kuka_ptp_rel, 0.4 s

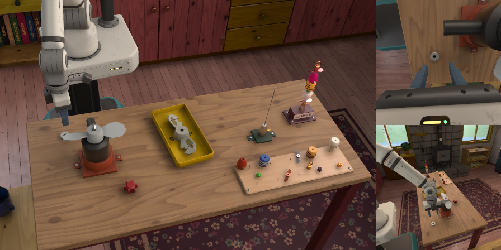R joints 17 17 120 -1 42 -106, 471 -145 113, 1 0 -100, 100 -1 1, 46. Torso joints 416. Camera 1519 -212 1176, -61 30 -73, 36 93 7

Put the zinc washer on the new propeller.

PTP_REL {A1 1.52, A2 5.77, A3 3.45, A4 0.36, A5 -9.09, A6 -2.68}
